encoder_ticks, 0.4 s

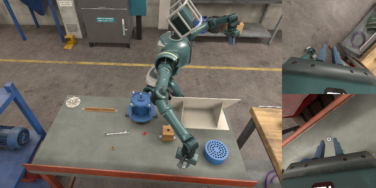R joints 102 81 -126 52 -74 73 57, 349 -702 819, 0 0 -100, -100 -2 0, 28. L joints 99 65 -65 114 93 -112 -80, 416 311 1087, 26 7 -96, 76 -63 17, 19. Torso joints 335. Base. Camera 344 -1230 1839, -32 65 -69, 90 43 -1
3210,2972,618,2644,1208,2875,2695,28,3170,2784,1312,3348,3104,779,1137,19,335,0,0,2048

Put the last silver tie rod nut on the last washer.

3180,2958,603,2630,1243,2842,2685,28,3171,2783,1313,3346,3106,778,1137,19,334,0,0,2048
